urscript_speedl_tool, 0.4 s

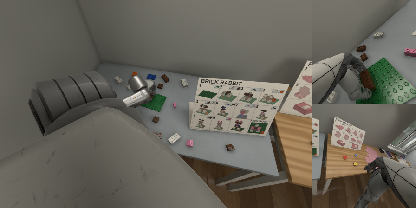R 657 413 -77, 0 100 0, 83 0 56, 104, tips 9 -10 133, 25 112 135, 7 113 135, -11 113 131. L -36 735 583, 1 100 -1, -37 -1 -93, 57, tips 12 -13 134, 26 -86 135, 7 -87 135, -11 -46 60. Base. Head 55 55. Camera 768, 0 82 57, 100 0 0

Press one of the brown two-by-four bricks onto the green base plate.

speedl(in_tool([0.000, 0.001, 0.000, 0.00, 0.00, 0.00]), a=5) # right
rq_move(0) # right
set_thumb([0.000, 0.000, 0.000]) # right
set_index([0.000, 0.000, 0.000]) # right
set_middle([0.000, 0.000, 0.000]) # right
set_ring([0.000, 0.000, 0.000]) # right
speedl(in_tool([0.002, 0.007, 0.002, 0.00, 0.00, 0.00]), a=5) # left
rq_move(151) # left
set_thumb([0.000, 0.000, 0.000]) # left
set_index([0.000, 0.000, 0.000]) # left
set_middle([0.000, 0.000, 0.000]) # left
set_ring([0.000, 0.000, 0.000]) # left
set_base([0.000, 0.000, 0.000])
set_head([0.00, 0.00])
